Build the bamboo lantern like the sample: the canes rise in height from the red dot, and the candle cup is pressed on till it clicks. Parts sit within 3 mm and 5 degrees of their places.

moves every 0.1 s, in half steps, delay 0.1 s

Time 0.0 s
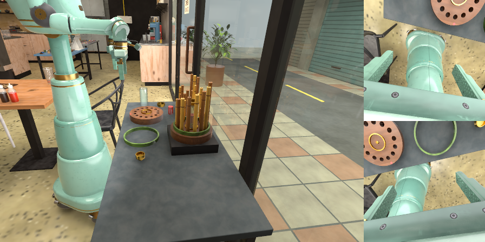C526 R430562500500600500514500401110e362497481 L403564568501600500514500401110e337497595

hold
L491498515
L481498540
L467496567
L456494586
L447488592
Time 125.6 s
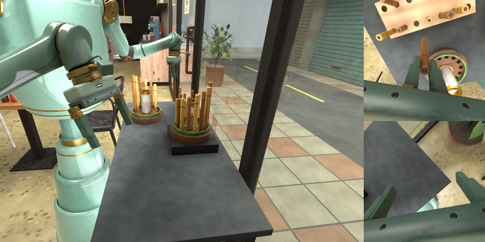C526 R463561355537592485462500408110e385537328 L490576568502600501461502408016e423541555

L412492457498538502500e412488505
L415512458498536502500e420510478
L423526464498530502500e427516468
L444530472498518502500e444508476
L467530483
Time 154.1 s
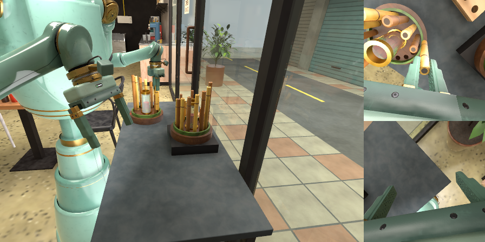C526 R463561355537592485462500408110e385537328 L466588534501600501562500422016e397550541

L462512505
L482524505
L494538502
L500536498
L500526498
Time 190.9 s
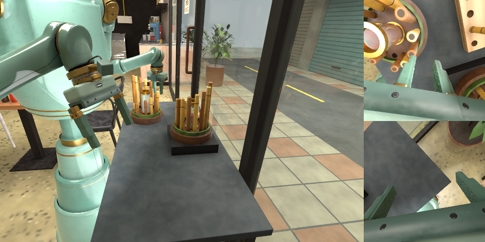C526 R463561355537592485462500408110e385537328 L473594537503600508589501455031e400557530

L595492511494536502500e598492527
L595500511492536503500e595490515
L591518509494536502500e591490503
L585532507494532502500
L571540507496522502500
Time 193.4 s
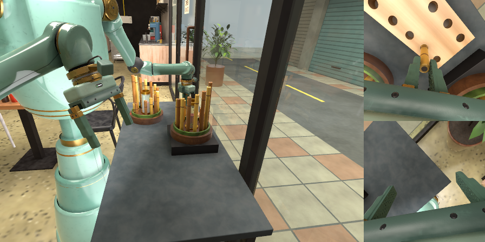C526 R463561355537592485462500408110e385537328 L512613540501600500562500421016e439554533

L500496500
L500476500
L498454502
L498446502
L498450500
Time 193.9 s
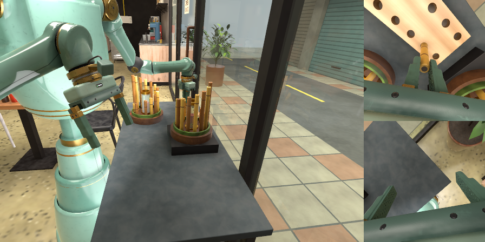C526 R463561355537592485462500408110e385537328 L512606540501600500562500421016e439553534

L490464497
L477478490
L450484480500506500500
L424486472500514500500e430516499
L407488467500524502500e416514500
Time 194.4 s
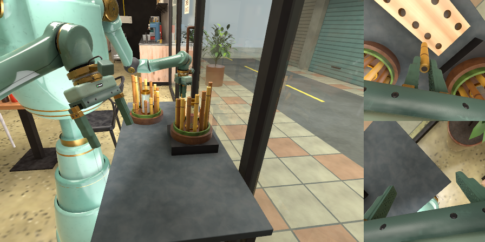C526 R463561355537592485462500408110e385537328 L504599537501600501559500419016e434554535

L401488464500530502500e412506505
L401490462498534502500e408500507
L399492464498534502500e408494505
L399492466498534502500e408490501
L397492466500536502500e405484495
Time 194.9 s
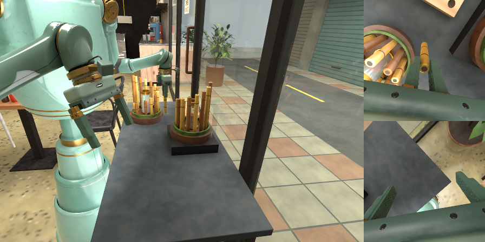C526 R463561355537592485462500408110e385537328 L478596528501600500534500406016e409556536

L396494472500536502500e401476492
L396494482500534502500e397466490
L406494497498530502500e403460489
L419496514498528502500
L436500533500520502500
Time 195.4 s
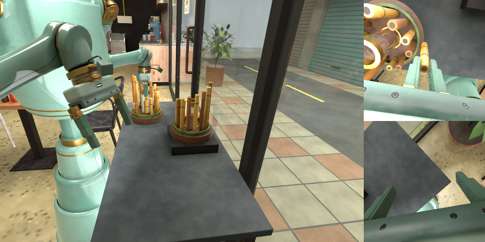C526 R463561355537592485462500408110e385537328 L452594524501600500504500400016e382548534

L451502544500510500500
L471506540500504500500
L484512527
L495526512
L498536504
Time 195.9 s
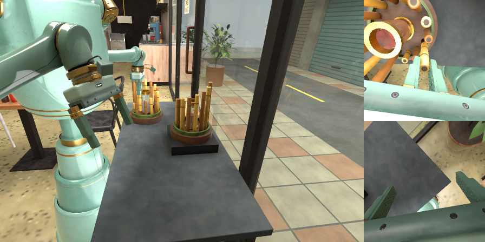C526 R463561355537592485462500408110e385537328 L443596533500600500497500400016e370540534

L500534500e500514478
L500524500
L500512500
hold
hold
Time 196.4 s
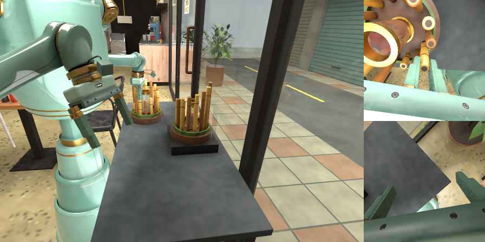C526 R463561355537592485462500408110e385537328 L443602533500600500497500400016e370542530

hold
L500500498
L500504498
L500508500
L500508500
L500508500
L500510500
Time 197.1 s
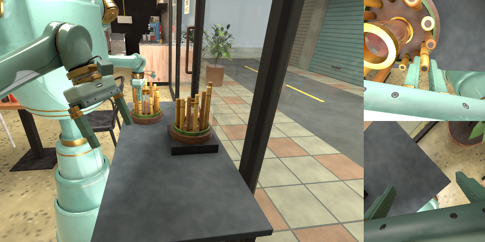C526 R463561355537592485462500408110e385537328 L443604532500600500497500400016e370542529

L500510500
L500510500
L500510500
L500510500
L498510500
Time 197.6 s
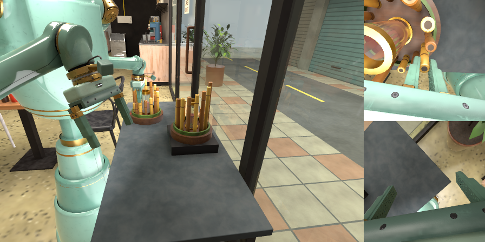C526 R463561355537592485462500408110e385537328 L443607532500600500497500400016e371543529

L498510500
L500510500
L500510500
L500510500
L500510500
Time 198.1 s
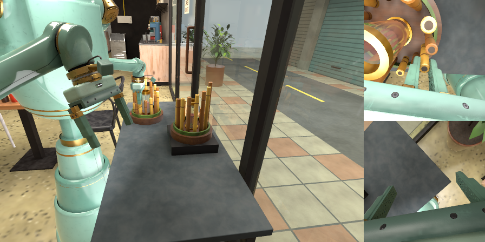C526 R463561355537592485462500408110e385537328 L443610533500600500497500400016e371544528

L500510500
L500510500
L500506500
L500502500
hold
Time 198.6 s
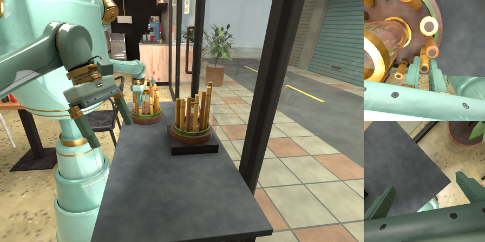C526 R463561355537592485462500408110e385537328 L443612532500600500497500400016e371544527

hold
L500500500500500500515
L500500500500500500508
hold
hold
L500486500
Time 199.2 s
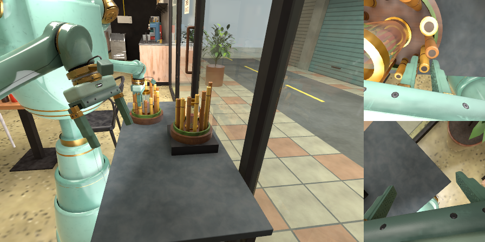C526 R463561355537592485462500408110e385537328 L443612532500600500497500400024e371544527

L500462500
L498436506500502498500e489484515
L497414518500506496500e484470529
L497406534500512494500e481456544
L498410552499516490500e476458532
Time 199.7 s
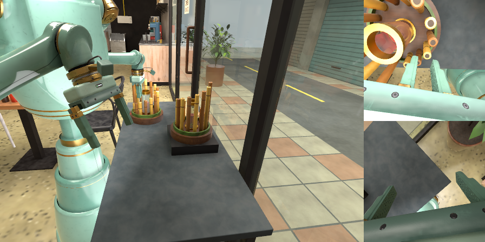C526 R463561355537592485462500408110e385537328 L443597535503600500494500400024e369541531

L497416568499520486500e480478504
L496422577497522484500e489498487
L492426579497522484500e493498492
L482430580497520486500e496496498
L468432577497520486500e488488499
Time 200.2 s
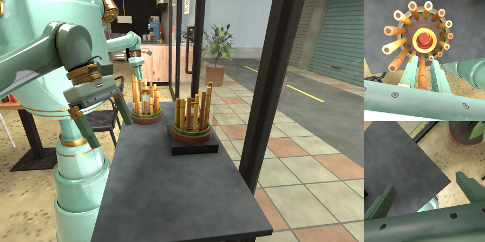C526 R463561355537592485462500408110e385537328 L441576553515599496475500403024e365535533

L453436568497520486500e483488493
L446442558497516488500e479482494
L450452548497512492500e480474502
L461466537e484474505
L476480524e492488503
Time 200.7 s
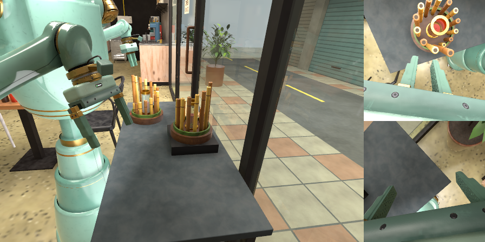C526 R463561355537592485462500408110e385537328 L429561569524597491462500408024e361530533

L487488513500500500500e498498502
hold
hold
hold
hold
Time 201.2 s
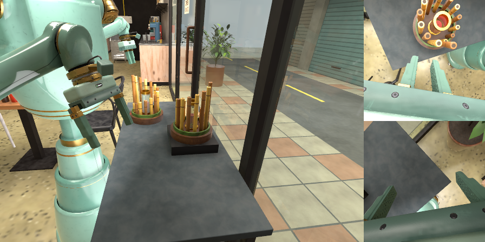C526 R463561355537592485462500408110e385537328 L427559571524597490462500408024e360529534

hold
hold
hold
hold
hold
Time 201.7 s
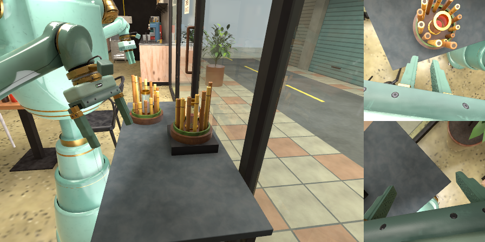C526 R463561355537592485462500408110e385537328 L427559571524597491462500408024e360529534

done
